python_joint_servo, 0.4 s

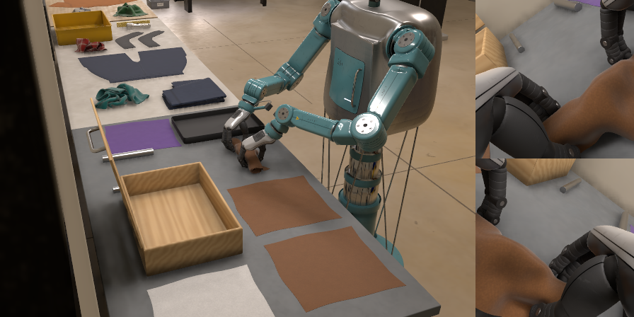R joints 31 17 -41 93 17 -64 38, 517 -66 867, 0 21 -98, 99 15 3, 30, tips 15 18 125, 21 64 126, 4 62 126. L joints 48 26 -70 95 19 -62 71, 509 53 866, 2 -21 -98, -100 5 -3, 30, tips 16 -18 125, 22 -64 126, 4 -63 125. Torso joints 371. Base. Camera 1080 1492 1736, -30 -82 -48, -94 34 0
right.servo_j([0.545, 0.296, -0.724, 1.625, 0.302, -1.116, 0.671])
right.gripper.move(0.030)
right.move_thumb(0.015, 0.018, 0.125)
right.move_index(0.021, 0.064, 0.126)
right.move_middle(0.004, 0.062, 0.126)
left.servo_j([0.842, 0.454, -1.227, 1.655, 0.324, -1.077, 1.236])
left.gripper.move(0.030)
left.move_thumb(0.016, -0.018, 0.125)
left.move_index(0.022, -0.064, 0.126)
left.move_middle(0.004, -0.063, 0.125)
torso.move(0.371)
base.move(0.000, 0.000, 0.000)

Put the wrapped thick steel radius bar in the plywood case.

right.servo_j([0.544, 0.296, -0.725, 1.622, 0.304, -1.119, 0.670])
right.gripper.move(0.013)
right.move_thumb(0.017, 0.043, 0.119)
right.move_index(0.020, 0.048, 0.121)
right.move_middle(0.004, 0.052, 0.122)
left.servo_j([0.839, 0.454, -1.229, 1.652, 0.326, -1.076, 1.235])
left.gripper.move(0.015)
left.move_thumb(0.016, -0.020, 0.125)
left.move_index(0.021, -0.061, 0.126)
left.move_middle(0.004, -0.056, 0.125)
